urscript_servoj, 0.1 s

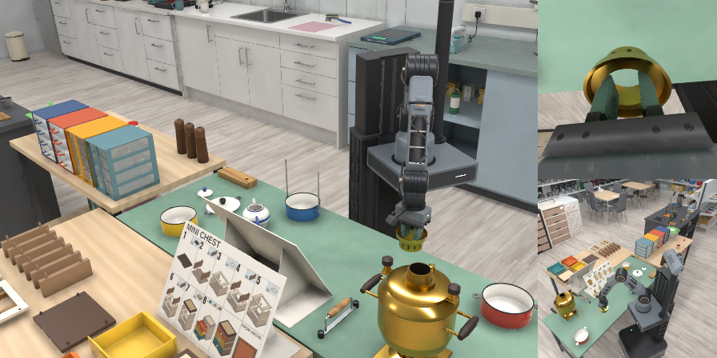R joints 31 37 117 0 27 28, 400 -206 861, 0 0 -100, -86 -50 0, 29. Torso joints 539. Base. Camera 1661 -1028 1816, -86 25 -45, 31 95 -6
servoj([0.5464, 0.6372, 2.0408, 0.0059, 0.4671, 0.4933])
rq_move(175)
set_torso([0.539])
set_base([0.000, 0.000, 0.0000])

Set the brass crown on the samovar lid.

servoj([0.5466, 0.5530, 2.0508, 0.0048, 0.5435, 0.4943])
rq_move(172)
set_base([0.000, 0.000, 0.0001])
